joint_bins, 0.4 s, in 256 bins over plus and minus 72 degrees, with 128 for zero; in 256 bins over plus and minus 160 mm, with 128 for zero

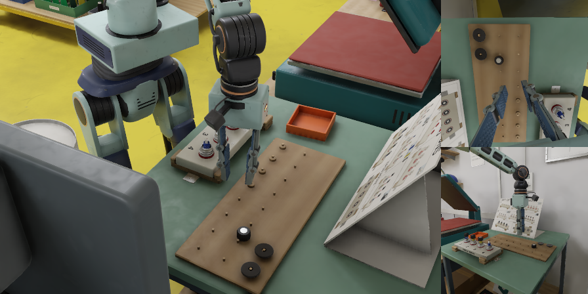R joints 5 47 -13 74 11 61 36, 617 -133 120, -1 0 -100, -82 -58 1, 35. Torso joints 443. Base. Camera 1208 -640 771, -62 49 -61, 63 78 -1

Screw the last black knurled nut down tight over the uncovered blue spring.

141 148 145 95 113 139 53 64 128 128 128 128
